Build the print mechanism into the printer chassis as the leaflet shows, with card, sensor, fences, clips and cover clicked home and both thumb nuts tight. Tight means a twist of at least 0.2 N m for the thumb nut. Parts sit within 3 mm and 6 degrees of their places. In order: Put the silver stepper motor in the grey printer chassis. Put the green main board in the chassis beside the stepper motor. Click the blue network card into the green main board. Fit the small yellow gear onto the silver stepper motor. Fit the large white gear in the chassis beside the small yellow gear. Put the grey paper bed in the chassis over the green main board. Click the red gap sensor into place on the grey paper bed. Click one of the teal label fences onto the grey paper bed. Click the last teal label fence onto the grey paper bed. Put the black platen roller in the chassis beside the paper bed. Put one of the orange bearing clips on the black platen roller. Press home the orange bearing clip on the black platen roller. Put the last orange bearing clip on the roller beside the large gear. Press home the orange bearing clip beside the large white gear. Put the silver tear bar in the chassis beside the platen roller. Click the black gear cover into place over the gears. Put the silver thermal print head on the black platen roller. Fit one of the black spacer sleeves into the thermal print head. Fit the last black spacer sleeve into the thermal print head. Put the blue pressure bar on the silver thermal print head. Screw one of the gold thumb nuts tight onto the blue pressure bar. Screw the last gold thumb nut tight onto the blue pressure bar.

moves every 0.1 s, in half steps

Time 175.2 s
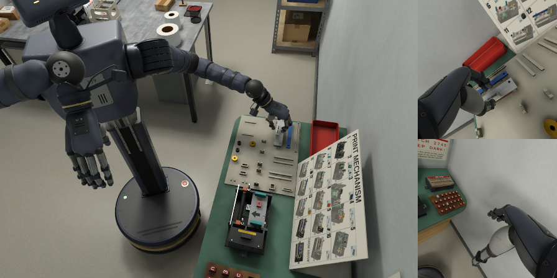C552 R429635343500600500521500402096t515488623i521606624m504606625r487607622l472604602e345591346 L558739448506600498404507528024t515473624i524434625m507434625r490460566l479461560e465687501

L506534513
L501524502
L497510499
hold
hold
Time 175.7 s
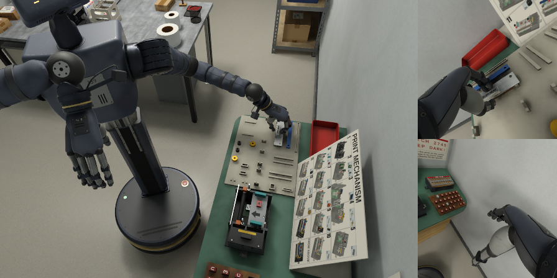C552 R429635343500600500521500402096t515488623i521606624m504606625r487607622l472604602e345591346 L558744449507600498404507527024t515473624i524434625m507434625r490460566l479461560e464689499

L500498500499498498500t500499500i500502500m500502500
Lt500496500i500505500m500505500
L500498500
Li500505500m500505500
Lt500497500i500505500m500505500
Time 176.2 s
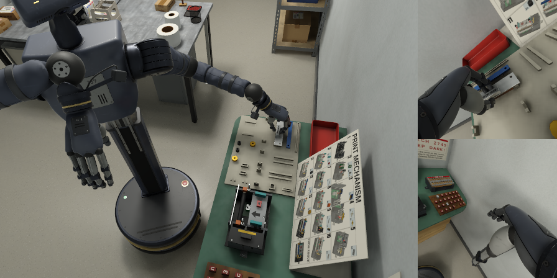C552 R429635343500600500521500402096t515488623i521606624m504606625r487607622l472604602e345591346 L558744449507600498404508526016t515470624i524439625m507439625r490460566l479461560e463689499

Li500505500m500505500
Lt500497501i500505500m500505500
Lt500497501i500506500m500503500
Lt501493498i499504499m499504498r500500499l500500499
Lt502483494i498507497m499507496r500500497l501500497
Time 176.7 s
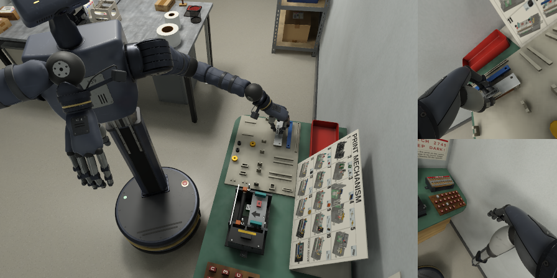C552 R429635343500600500521500402096t515488623i521606624m504606625r487607622l472604602e345591346 L558743449507600498404508526010t515468625i524444626m506443626r490460566l479461560e464689499

L500496500t503476490i497510495m499511494
L500488500r500500497l501499497
L500478500t502476491i498513495m499512495r500500497l501499497
L498472496t502477491r500500497
L491464484r500500497l500500498
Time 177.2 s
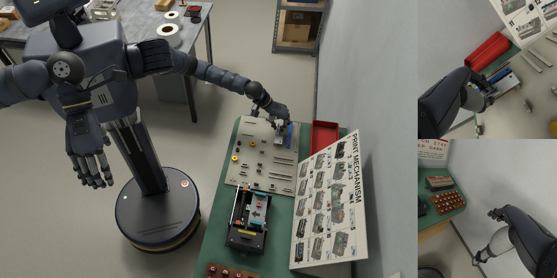C552 R429635343500600500521500402096t515488623i521606624m504606625r487607622l472604602e345591346 L558741449507600498404508526007t515466624i524443625m506444625r490460562l479460555e464688500

L482460469m500512494r500500497l500500498e503496503
L471458445
L463458427r500499497l500499498
L456460417
L452462412
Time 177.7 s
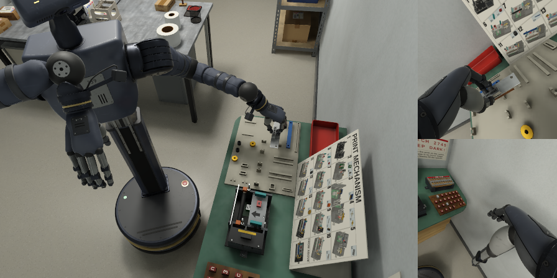C552 R429635343500600500521500402096t515488623i521606624m504606625r487607622l472604602e345591346 L551730436508600498404508526007t515466624i524444625m506444626r490460558l479460552e465691497

L450462408
L450466408r499499499l500499499
L452468408
L451470406e540524443
L449472407r500498499e544522437
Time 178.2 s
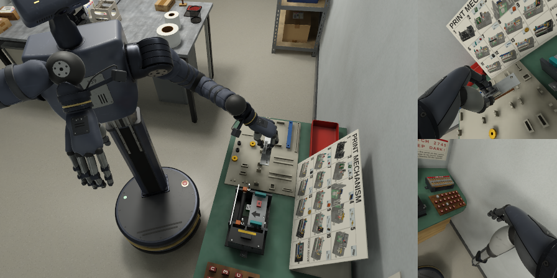C552 R429635343500600500521500402096t515488623i521606624m504606625r487607622l472604602e345591346 L538720411508600498404508526007t515466624i524444625m506444626r490459556l478458551e473699483

L449474407e543524426
L449476405e541524416
L449478405
L449482405
L449486405
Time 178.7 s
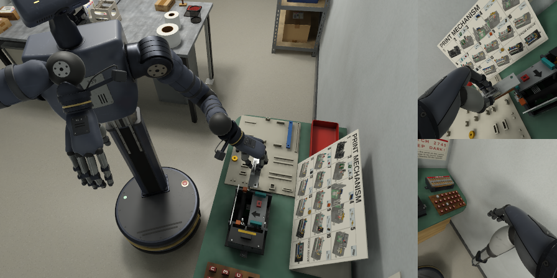C552 R429635343500600500521500402096t515488623i521606624m504606625r487607622l472604602e345591346 L524714385508600498404508526007t515466624i524444625m506444626r490457556l478458551e483705460

L449492407
L454500411
L460512426499502503500
L468522444e491504456
L482528469
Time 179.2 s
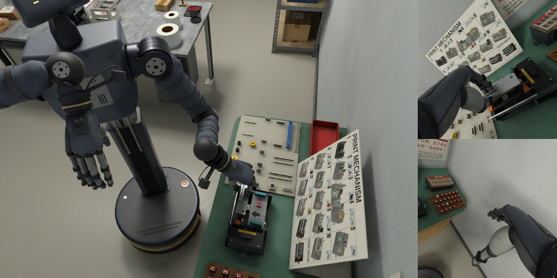C552 R429635343500600500521500402096t515488623i521606624m504606625r487607622l472604602e345591346 L511716360507600498404507526007t515466624i524444625m506444626r490457556l478458551e482708439

L493528490
L497518499
L500506500
hold
hold
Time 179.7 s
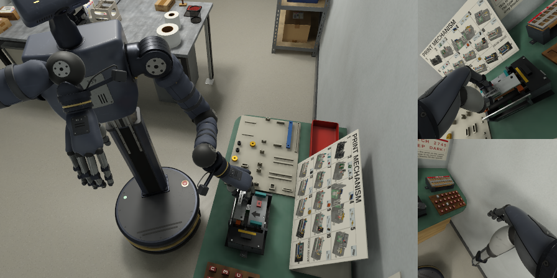C552 R429635343500600500521500402096t515488623i521606624m504606625r487607622l472604602e345591346 L511720359507600498404507526007t515466624i524444625m506444626r490457556l478458551e481709439

L500504500505496496500
L502506499507494492500
L501506497
L499504498
L498506501
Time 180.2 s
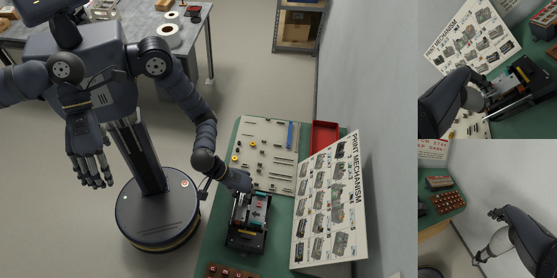C552 R429635343500600500521500402096t515488623i521606624m504606625r487607622l472604602e345591346 L511721358510599501403509524007t515466624i524444625m506444626r490457556l478458551e481709438

L499508503
L501506502
L500502500
hold
hold
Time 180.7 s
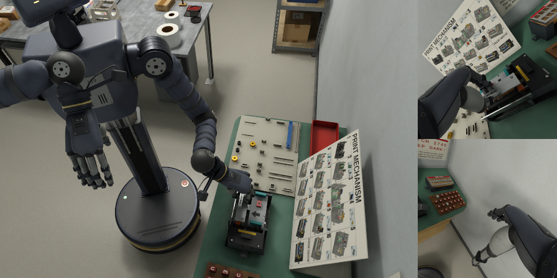C552 R429635343500600500521500402096t515488623i521606624m504606625r487607622l472604602e345591346 L511723359510599501403509524007t515466624i524444625m506444626r490457556l478458551e481709439

L500512500
L500526500
L500534500
L500532500
L500524500t504476491
